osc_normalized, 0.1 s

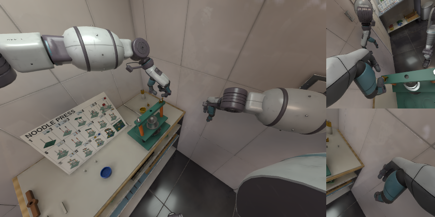R 476 -399 1033, 0 0 -100, 91 -42 0, 48, tips 21 23 153, 34 92 154, 10 92 155. L 610 -128 1137, 10 4 -99, 52 85 8, 11, tips 24 -36 133, 26 -80 135, 9 -55 93. Base. Head -15 46. Camera 121 -21 1539, 67 -18 -72, -26 -97 0

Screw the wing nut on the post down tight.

[0.000, 0.000, 0.000, 0.000, 0.000, 0.000, 0.18, 0.000, 0.000, 0.000, 0.000, 0.000, 0.000, 0.000, 0.000, 0.000, 0.000, 0.002, -0.001, -0.013, -0.006, 0.112, 0.81, 0.000, 0.000, 0.000, 0.000, 0.000, 0.000, 0.000, 0.000, 0.000, 0.000, 0.000, 0.000, 0.000, 0.000]
